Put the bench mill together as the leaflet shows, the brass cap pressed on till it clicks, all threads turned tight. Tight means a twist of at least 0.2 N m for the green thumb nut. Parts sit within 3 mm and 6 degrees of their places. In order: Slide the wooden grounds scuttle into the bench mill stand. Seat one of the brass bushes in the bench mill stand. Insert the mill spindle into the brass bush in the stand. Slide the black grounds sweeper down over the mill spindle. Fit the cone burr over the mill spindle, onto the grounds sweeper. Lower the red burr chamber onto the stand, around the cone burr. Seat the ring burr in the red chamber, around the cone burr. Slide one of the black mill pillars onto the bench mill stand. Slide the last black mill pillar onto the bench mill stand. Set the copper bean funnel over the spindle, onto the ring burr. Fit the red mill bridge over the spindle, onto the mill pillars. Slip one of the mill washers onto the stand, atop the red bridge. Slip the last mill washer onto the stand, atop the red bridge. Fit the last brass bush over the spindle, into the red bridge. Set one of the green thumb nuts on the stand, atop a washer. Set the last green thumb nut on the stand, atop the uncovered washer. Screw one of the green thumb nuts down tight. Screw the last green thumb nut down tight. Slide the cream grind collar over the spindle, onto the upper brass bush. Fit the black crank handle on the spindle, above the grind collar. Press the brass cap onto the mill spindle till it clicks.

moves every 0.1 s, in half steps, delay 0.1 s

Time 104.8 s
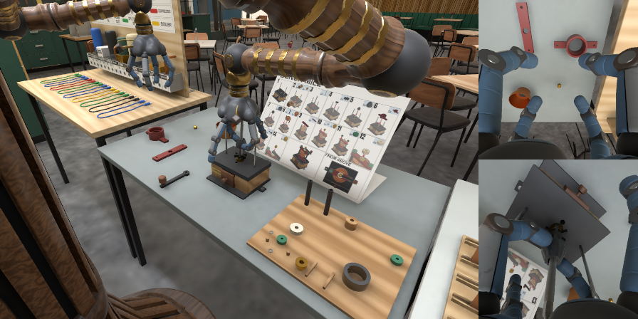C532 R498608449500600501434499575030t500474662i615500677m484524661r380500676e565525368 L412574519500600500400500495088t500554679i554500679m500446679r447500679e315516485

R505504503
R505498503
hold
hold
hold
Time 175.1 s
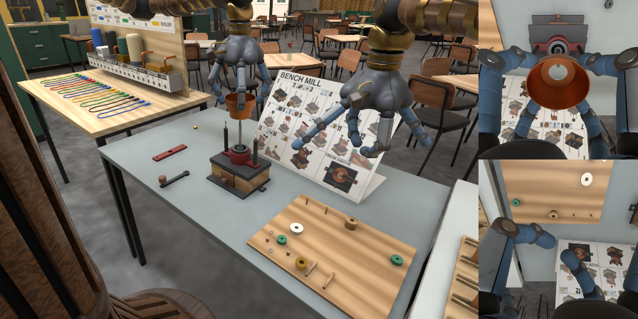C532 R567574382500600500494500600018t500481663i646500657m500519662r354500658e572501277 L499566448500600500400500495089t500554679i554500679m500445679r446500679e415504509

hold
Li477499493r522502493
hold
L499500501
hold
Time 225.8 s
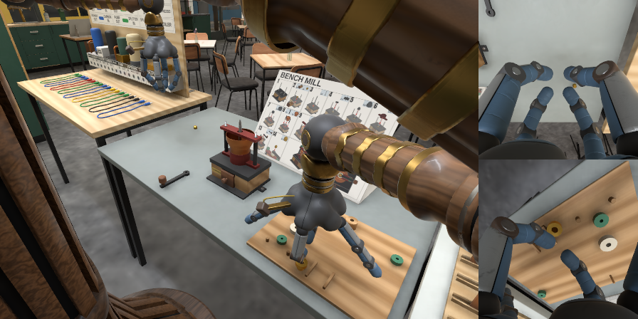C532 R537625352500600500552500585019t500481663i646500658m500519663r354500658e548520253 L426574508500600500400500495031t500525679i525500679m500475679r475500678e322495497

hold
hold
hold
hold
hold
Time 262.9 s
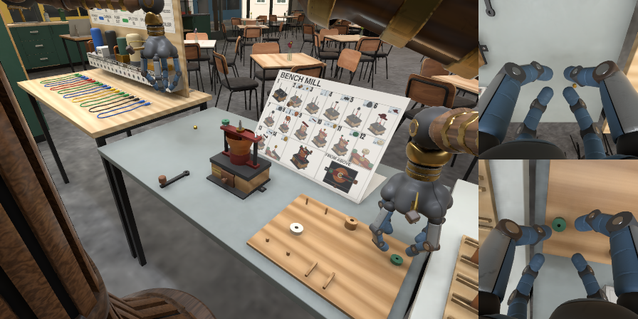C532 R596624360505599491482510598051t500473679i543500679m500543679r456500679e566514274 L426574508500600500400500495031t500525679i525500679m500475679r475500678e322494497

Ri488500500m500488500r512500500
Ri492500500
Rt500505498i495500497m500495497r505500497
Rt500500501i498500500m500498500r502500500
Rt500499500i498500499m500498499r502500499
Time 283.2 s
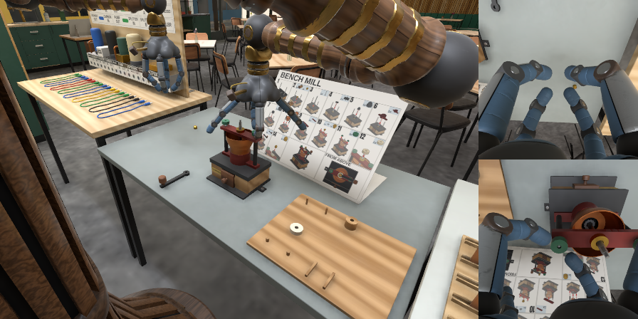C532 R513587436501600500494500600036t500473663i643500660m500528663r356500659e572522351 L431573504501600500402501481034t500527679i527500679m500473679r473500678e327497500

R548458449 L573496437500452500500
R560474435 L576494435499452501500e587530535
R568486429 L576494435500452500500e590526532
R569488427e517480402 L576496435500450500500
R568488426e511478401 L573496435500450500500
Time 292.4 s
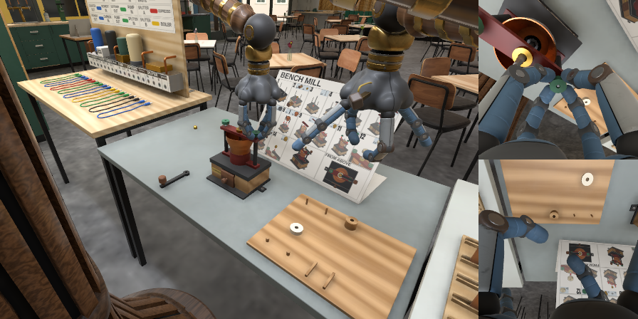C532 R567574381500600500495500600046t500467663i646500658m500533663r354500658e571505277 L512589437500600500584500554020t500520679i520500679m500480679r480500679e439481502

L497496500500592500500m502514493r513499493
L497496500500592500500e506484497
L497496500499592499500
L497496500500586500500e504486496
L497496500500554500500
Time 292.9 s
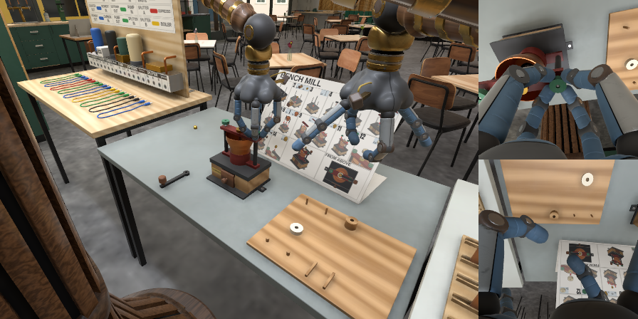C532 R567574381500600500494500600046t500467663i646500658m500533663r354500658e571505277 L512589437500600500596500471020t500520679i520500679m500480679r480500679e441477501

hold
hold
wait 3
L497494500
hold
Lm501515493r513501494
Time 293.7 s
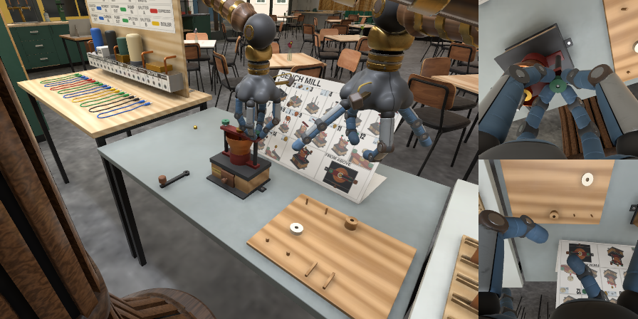C532 R567574381500600500494500600046t500467663i646500658m500533663r354500658e571505277 L512589437500600500593500464020t500520679i520500679m500480679r480499679e441476501

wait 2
Lt500495497i493499496m500507496r506500496
Lt500499500i499500500m500500499r500500499
Lt500501500i501500500m500499500r499500500
Lt500502500i501500500m500499500r498500500
Lt500502499i502500499m500499499
Lt500503499i503500499m500498499r497500499
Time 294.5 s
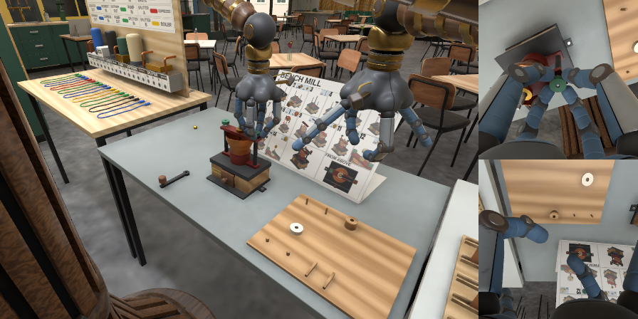C532 R567574381500600500494500600046t500467663i646500658m500533663r354500658e571505277 L512589437500600500593500464025t500522679i522500679m500478680r478500679e441476501

Lt500503500i504500500m500496500r497500500
Li502500500
Lm500498500
hold
L496498498500488500500
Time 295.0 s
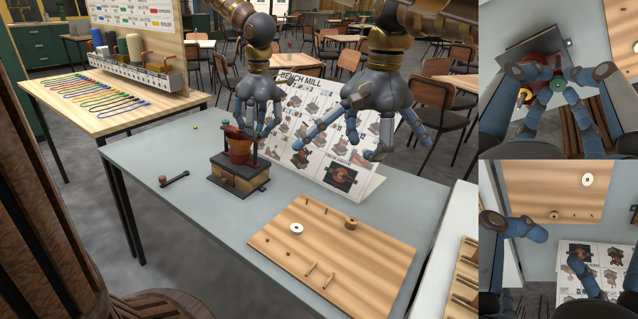C532 R567574381500600500494500600046t500467663i646500658m500533663r354500658e571505277 L512589437500600500593500464031t500525679i525500679m500474679r475500679e441476501

L496498498500466500500
L497500500500442500500e499510501
L497500500501422499500
L497498500501410499500e500512500
L497498500500406500500
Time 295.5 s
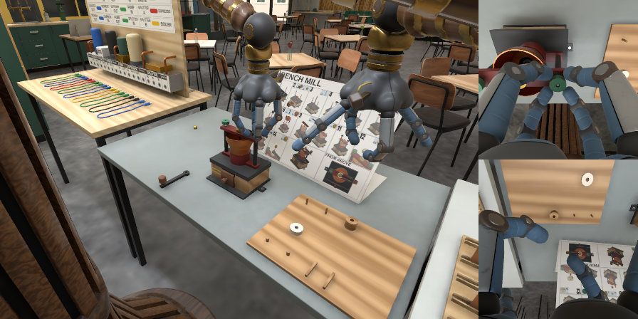C532 R567574381500600500494500600046t500467663i646500658m500533663r354500658e571505277 L512589437500600501598500522031t500525679i525500679m500474679r475500679e440478502

L497498500500406500500
L497498500500406500500e494520503
L496500498500406500500
L497500500501406499500e496520501
L497500500501408499500e496520501
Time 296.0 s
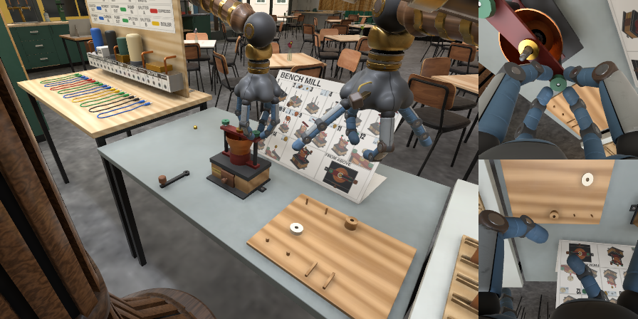C532 R567574381500600500494500600046t500467663i646500658m500533663r354500658e571505277 L512589437500600500543500590031t500525679i525500679m500474679r475500679e438484502

L499498499499408499500e494516503
L497498500500406500500
L496498501500406500500
L497498500500406500500e493526501
L496500498500406500500e499518499
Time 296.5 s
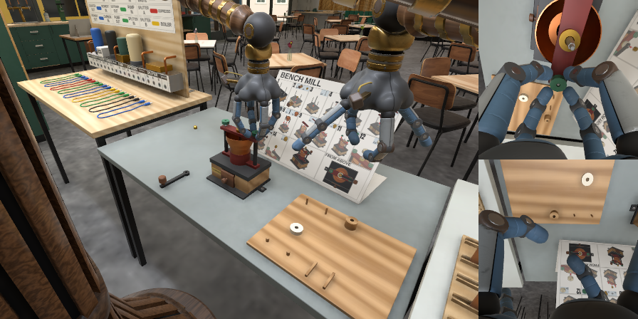C532 R567574381500600500494500600046t500467663i646500658m500533663r354500658e571505277 L512589437500600500456500590031t500525679i525500679m500474679r475500679e436490503

L499500499500408500500
L499500499500408500500
L497498500500406500500e492530500
L496498501501406499500
L496498501501406499500e493526498
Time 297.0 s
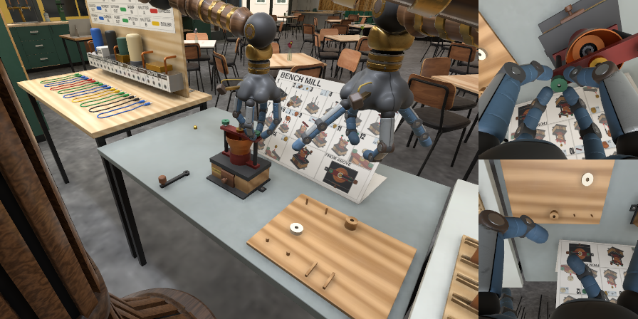C532 R567574381500600500494500600046t500467663i646500658m500533663r354500658e571505277 L512589437500600501402500522031t500525679i525500679m500474679r475500679e434497503

L496500498499404499500
L499500499499404499500e493532495
L499500499500404500500
L497498500500402500500e495532494
L496498498500402500500
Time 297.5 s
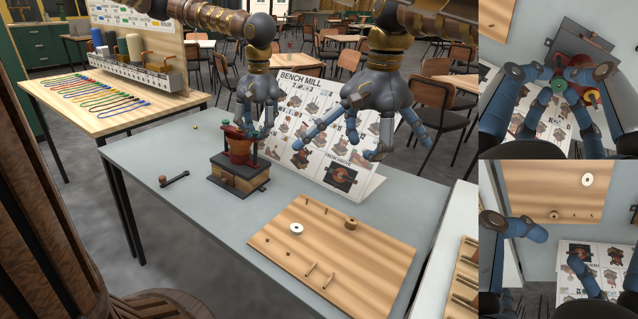C532 R567574381500600500494500600046t500467663i646500658m500533663r354500658e571505277 L512589437500600500424500435031t500525679i525500679m500474679r475500679e431505502

L497498500501402499500e492534494
L496500501501402499500
L497498500500402500500e493536490
L496500498500402500500
L497500500501402499500e489542488
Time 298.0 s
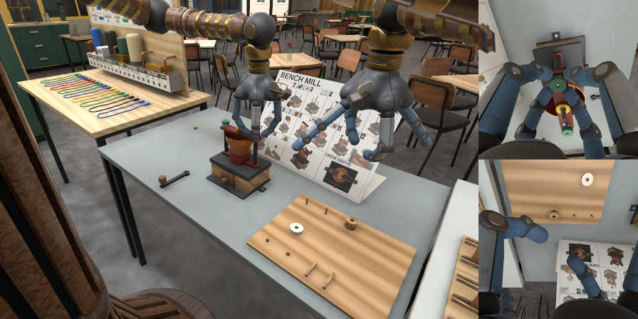C532 R567574381500600500494500600046t500467663i646500658m500533663r354500658e571505277 L512589437500600500508500400031t500525679i525500679m500474679r475500679e429516500

L497500500501412499500
L497498500500448500500
hold
hold
hold
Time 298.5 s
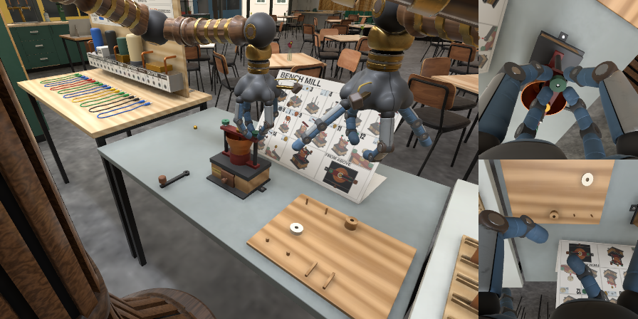C532 R567574381500600500494500600046t500467663i646500658m500533663r354500658e571505277 L512589437500600500548500412031t500525679i525500679m500474679r475500679e427522498

hold
hold
L496500498
hold
L497500500
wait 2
Lt500497500i497500500m500504500r503500500
Lt500495500i495500500m500506500r505500500
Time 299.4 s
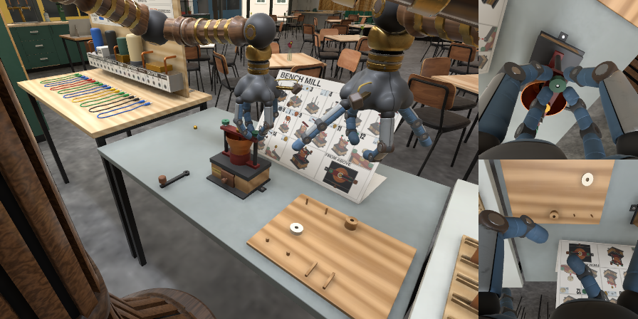C532 R567574381500600500494500600046t500467663i646500658m500533663r354500658e571505277 L512589437500600500548500412030t500524679i525500679m500475679r476500679e427522498

Lt500495500r505500500
Lt500495500i495500500m500506500r506500500
Lt500499500i499500500m500501499r506500500
Lt500497498i495500497m500506496r505500497
Lt500493496i490500494m500511493r509500494
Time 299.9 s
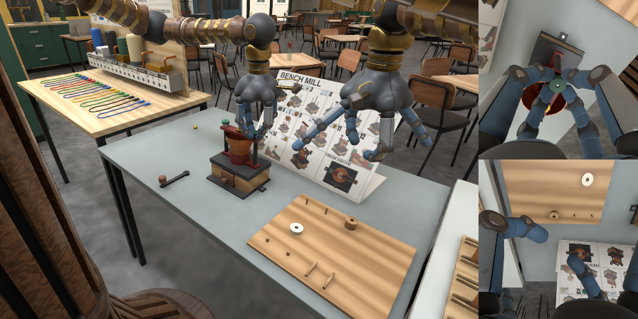C532 R567574381500600500494500600046t500467663i646500658m500533663r354500658e571505277 L512589437500600500548500412022t500520679i522500680m500479680r480500680e427522498

Lt500492495i487500493m500514493r511500492
Lt500494497i490500495m500511495r509500495
L497498500501506499500e504492502
L497496500501516499500e505486503
L497496500500534500500
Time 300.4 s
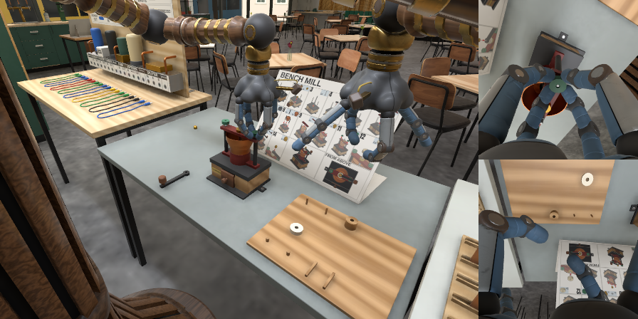C532 R567574381500600500494500600046t500467663i646500658m500533663r354500658e571505277 L512589437500600501543501410020t500520679i521500679m500480679r480500679e427520498

L497498500500552500500e507478507
L497498500500574500500e511464512
L499496499500590500500t500492496i488500494m501513494r512499494
L499496499500596500500t500491495i487500493m501514493r513499493e511462509
L497498500499596501500e511460509
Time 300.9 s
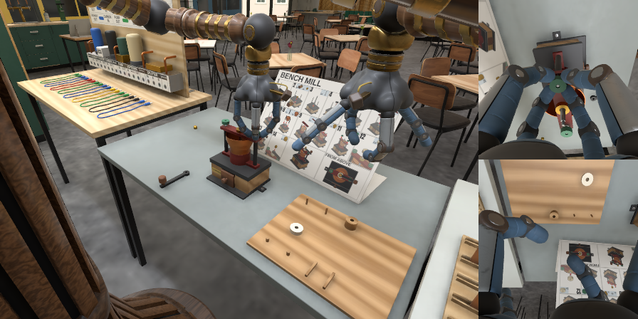C532 R567574381500600500494500600046t500467663i646500658m500533663r354500658e571505277 L512589437500600501473501404020t500519679i520500678m500480679r480500679e430512501

L497498500499596501500
L497496500500598500500e511464506
L497496500500598500500
L499496499500596500500e511466503
L499496499499596501500
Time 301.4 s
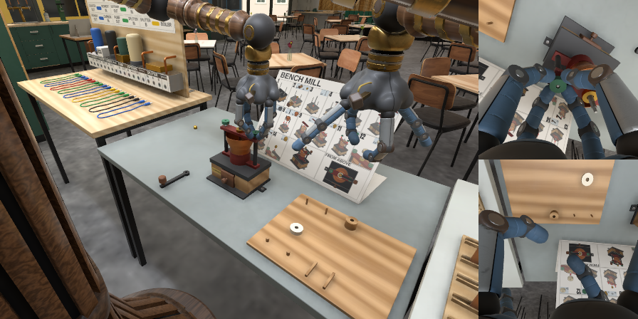C532 R567574381500600500494500600046t500467663i646500658m500533663r354500658e571505277 L512589437500600501407500464020t500519678i520500678m500480679r480500679e432502503

L499496499499598501500e513464502
L497496497500598500500
L497496497500596500500e513470499
L496496498500596500500
L496496498500598500500i488501494m502513493e510474499
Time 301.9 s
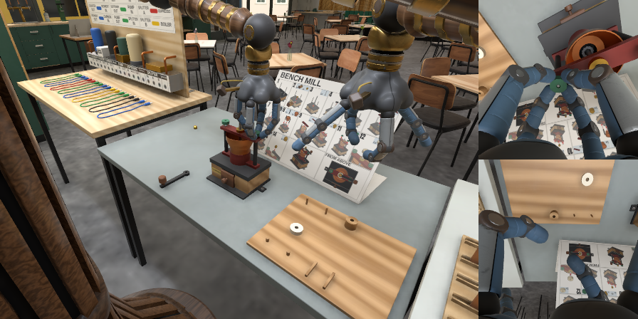C532 R567574381500600500494500600046t500467663i646500658m500533663r354500658e571505277 L512589437500600501416500554020t500520679i520500678m499480679r480500679e435493503

L496496498500598500500
L496496498500596500500e510478496
L496496498499594501500
L496496498500592500500e514474495
L496496498500592500500
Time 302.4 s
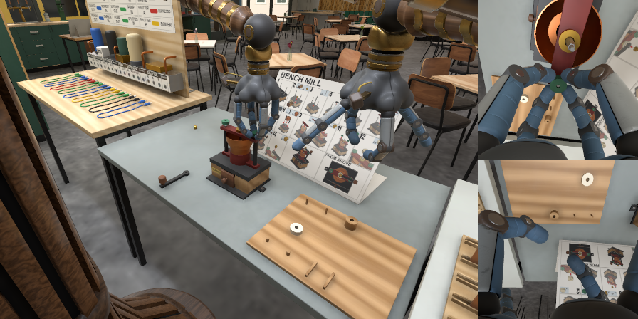C532 R567574381500600500494500600046t500467663i646500658m500533663r354500658e571505277 L512589437500600500491500600020t500520679i520501678m500481679r480500679e437486503

L496496498500594500500
L497496500500592500500e507482496
L496496498500592500500
L496496498500592500500e513478494
L497496500500592500500
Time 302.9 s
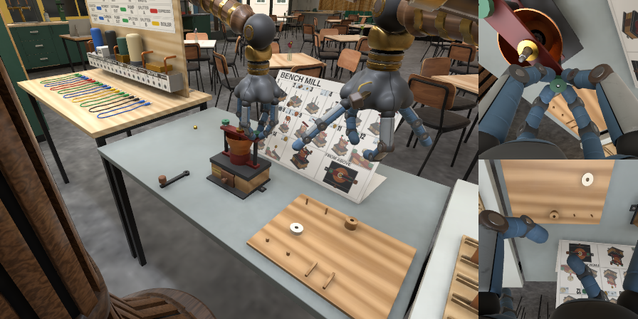C532 R567574381500600500494500600046t500467663i646500658m500533663r354500658e571505277 L512589437500600500571500570020t500520679i520501679m500481679r481500679e439481502

L497496500500594500500
L497496500500594500500e509482495
L497496500500592500500
L497496500500592500500e507486496
L497496500500588500500
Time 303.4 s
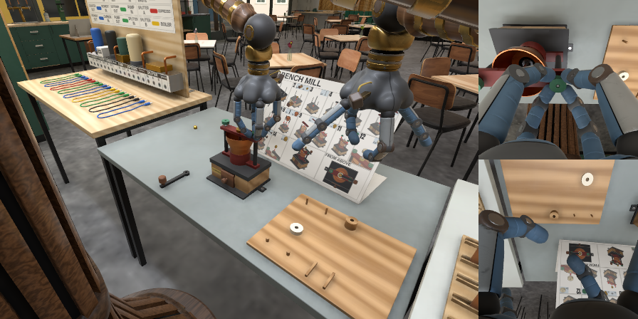C532 R567574381500600500494500600046t500467663i646500658m500533663r354500658e571505277 L512589437500600500599500488020t500520679i520501679m501480679r481500678e441477501

L497496500500558500500
hold
L497496500499502499500
hold
Lt500492496i490499495m500510495r511500494
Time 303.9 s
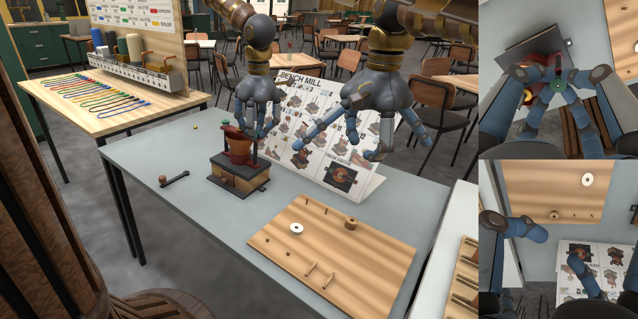C532 R567574381500600500494500600046t500467663i646500658m500533663r354500658e571505277 L512589437500600500593500463020t500520679i520501679m501480679r481500678e441476501

Lt500497498i496500498m500504498r504500498
Lt500501500i501500500m500499500r499500500
Li501500500m500499500r499500500
Lt500502500i502500500m500499500r498500500
Lt500502500i502500500m500498500r498500500
Lt500503500i503500500m500497500r497500500
Li502500500
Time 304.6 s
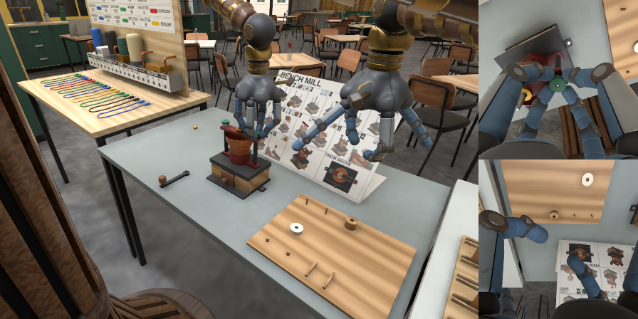C532 R567574381500600500494500600046t500467663i646500658m500533663r354500658e571505277 L512589437500600500593500464027t500523679i524501679m501477679r478500679e441476501

Lr498500500
Lt500501500r498500500
L497498500500498500500i500499500m500499499
L497498500500480500500e504500499
L496498498500456500500
L496500498501432499500e501508501
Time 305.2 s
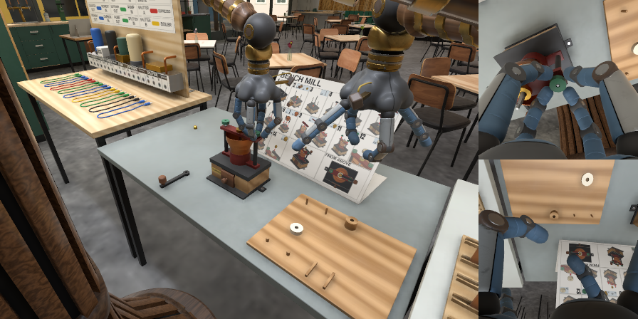C532 R567574381500600500494500600046t500467663i646500658m500533663r354500658e571504277 L512589437500600500597500474030t500525679i525500679m501475679r475500679e441476501

L497500500501414499500
L497498500500408500500e497516503
L497498500500406500500
L497498500500406500500
R497496500500500500500 L497498500500408500500e494520503
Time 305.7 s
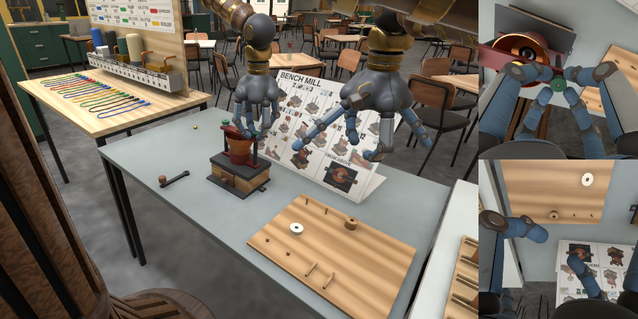C532 R567574381500600500495500600046t500467663i646500658m500533663r354500658e571505277 L512589437500600500584500554031t500525679i525500679m501475679r475500679e439481502

L497500500500408500500
L496500498500406500500e496520501
L496500498500406500500
L497498500501406499500e496518501
L497500500501406499500
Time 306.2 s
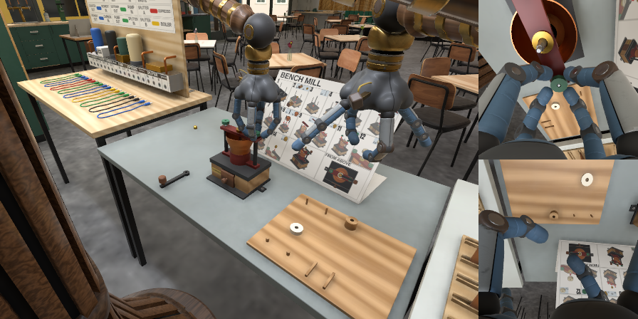C532 R567574381500600500495500600046t500467663i646500658m500533663r354500658e571505277 L512589437500600500510500599031t500525679i525500679m501475679r475500679e437486503

L497498500500408500500e497520500
L497498500500408500500
L497498500500406500500e494526500
L497500500499406499500
L497500500499406499500e493528498
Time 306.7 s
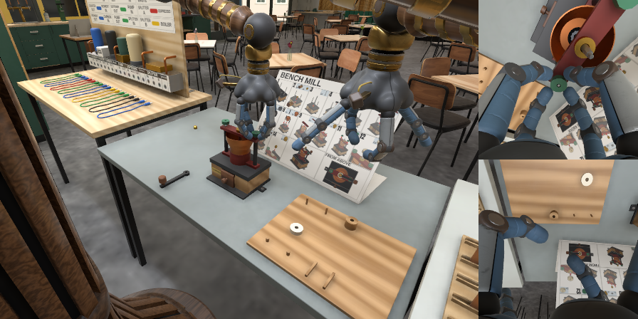C532 R567574381500600500495500600046t500467663i646500658m500533663r354500658e571505277 L512589437500600500429500570031t500525679i525500679m501475679r475500679e435492503

L497498500500406500500
L497498500500408500500e497524497
L497500500500406500500
L497498500500404500500e495528497
L496500498500402500500
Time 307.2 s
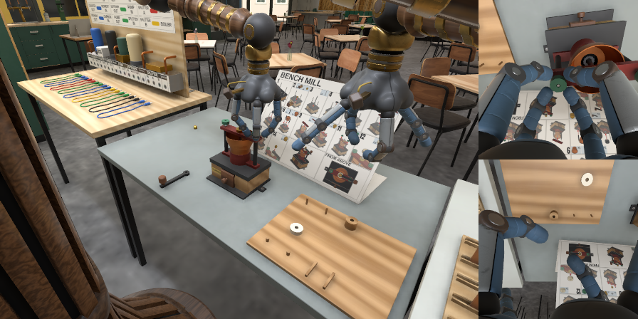C532 R567574381500600500495500600046t500467663i646500658m500533663r354500658e571505277 L512589437500600500401500487031t500525679i525500679m501475679r475500679e433500503

L497498500501402499500
L497498500501402499500e490536495
L497500500500402500500e495530494
L497500500500402500500
L496500498500404500500e492538491
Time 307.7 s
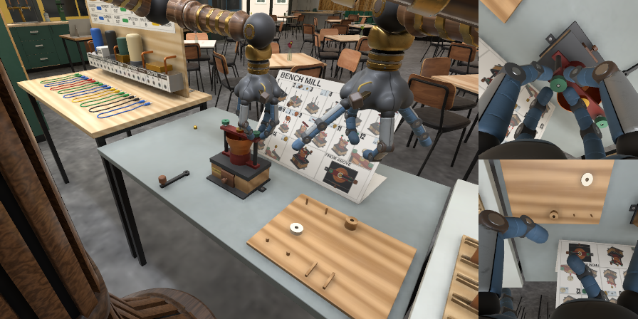C532 R567574381500600500495500600046t500467663i646500658m500533663r354500658e571505277 L512589437500600500452500412031t500525679i525500679m501475679r475500679e430509501

L497498500501404499500
L497498500501402499500e492540488
L496500498501402499500
L496500498500424500500e495530488
L497498500500464500500
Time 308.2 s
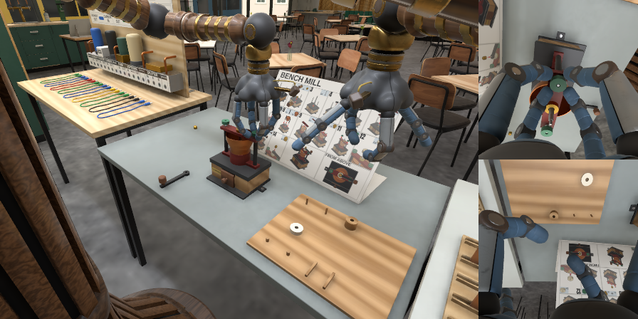C532 R567574381500600500495500600046t500467663i646500658m500533663r354500658e571505277 L512589437500600500540500408031t500525679i525500679m501474679r475500679e427520499

hold
hold
hold
Lt500495500i495500500m499504500r505500500
hold
Lt500495500i494500500m500504500r505500500
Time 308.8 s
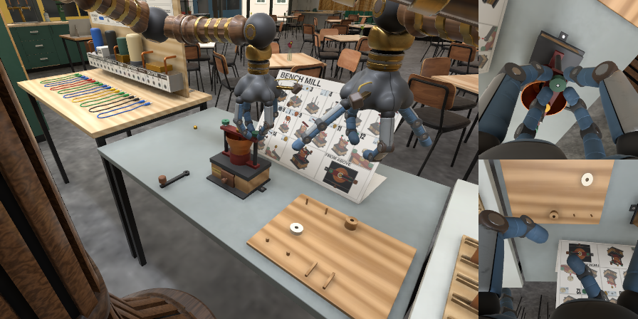C532 R567574381500600500495500600046t500467663i646500658m500533663r354500658e571505277 L512589437500600500548500412027t500523679i523500679m500476679r476500679e428520499

Lt500495500i499500500m500505500r506500500
Lt500500499i499500499m500505500r503500500
Lt500498499i495500498m500502499r503500498
L497500500t500494497i489500495m500507496r508500495
Lt500492496i487500494m500509494r510500494
L497500500500504500500
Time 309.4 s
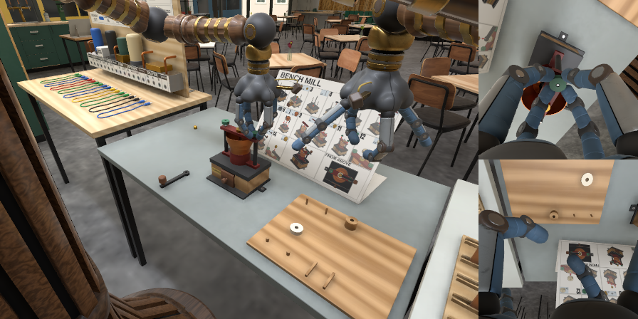C532 R567574381500600500495500600046t500467663i646500658m500533663r354500658e571505277 L512589437500600500548500412021t500520679i521500679m500479679r480500679e428520499

L497498500500508500500
L497498500500520500500t500494497
L497498500499540499500i489501495
L497498500499562499500e508472509
L497498500501582499500t500493496i488502494m502510495r511500494
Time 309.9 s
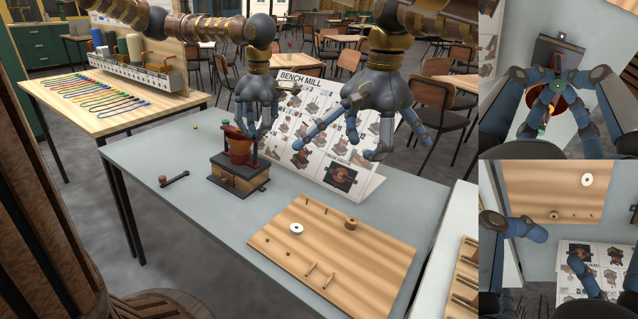C532 R567574381500600500495500600046t500467663i646500658m500533663r354500658e571505277 L512589437500600500526500403020t500519679i520499679m499479678r480500679e428516500

L496498498501594499500t500492496i486502493m502512494r513499493e514460509
L497498500500596500500t500491496r514499493
L497498500499596501500e515460505
L497498500499598501500
L497498500500598500500e511468503
